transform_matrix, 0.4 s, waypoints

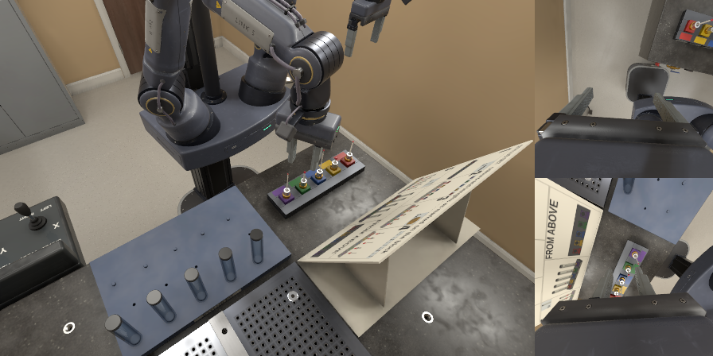R 481 -111 193, 0 0 -100, -93 -37 0, 39. L 311 301 239, 0 0 -100, 0 -100 0, 110. Base. Camera 762 -464 664, -48 43 -77, 67 74 0
right matrix: 0.371 -0.929 0.000 0.481 -0.929 -0.371 0.004 -0.111 -0.004 -0.002 -1.000 0.193; gripper: 0.039
left matrix: 1.000 0.000 -0.002 0.311 0.000 -1.000 0.000 0.301 -0.002 0.000 -1.000 0.239; gripper: 0.110
base: 0.000 0.000 0.000

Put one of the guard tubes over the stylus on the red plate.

right matrix: 0.738 -0.675 0.002 0.502 -0.675 -0.738 0.002 -0.199 0.000 -0.003 -1.000 0.185
left matrix: 1.000 0.000 -0.001 0.311 0.000 -1.000 0.001 0.301 -0.001 -0.001 -1.000 0.239
